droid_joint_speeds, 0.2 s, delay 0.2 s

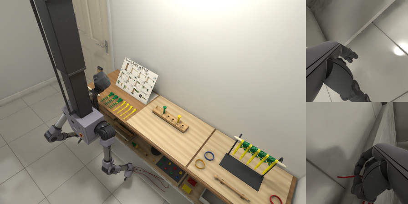R joints -21 14 68 82 -34 -154, 219 -294 55, 54 -19 -82, 13 98 -14, 0, tips 16 39 108, 21 54 109, 5 43 67, -12 41 60, -27 38 54. L joints -55 4 113 0 -44 0, 44 294 201, -39 5 -92, -92 4 39, 96, tips 15 12 123, 26 -105 124, 5 -106 125, -16 -106 122, -40 -102 103. Torso joints 9. Base. Camera -446 -991 2012, 58 43 -69, 65 -76 7

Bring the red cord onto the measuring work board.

[-0.17, 0.02, 0.28, -0.18, 0.00, 0.28, 1.00, 0.000, 0.000, 0.000, 0.000, 0.000, 0.000, 0.000, 0.000, 0.000, 0.000, 0.000, 0.000, 0.000, 0.000, 0.000, -0.01, -0.01, 0.00, 0.00, 0.01, 0.00, 0.00, 0.000, 0.000, 0.000, 0.000, 0.000, 0.000, 0.000, 0.000, 0.000, 0.000, 0.000, 0.000, 0.000, 0.000, 0.000, 0.000, 0.000, 0.000, 0.00]
